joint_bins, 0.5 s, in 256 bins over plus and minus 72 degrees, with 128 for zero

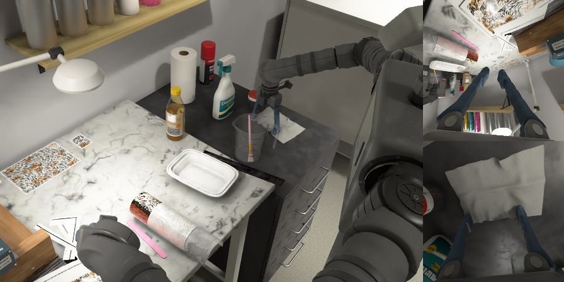R joints 22 72 -46 88 93 -84 -24, 406 -563 15, -3 -6 -100, -87 49 0, 109. L joints 103 74 -114 105 -79 42 -61, 581 319 287, 47 -53 -71, 86 45 24, 22. Camera 201 778 1047, 23 -72 -65, -93 -35 6

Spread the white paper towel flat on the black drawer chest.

129 126 128 126 128 126 124 251 128 128 128 128 128 128 128 45
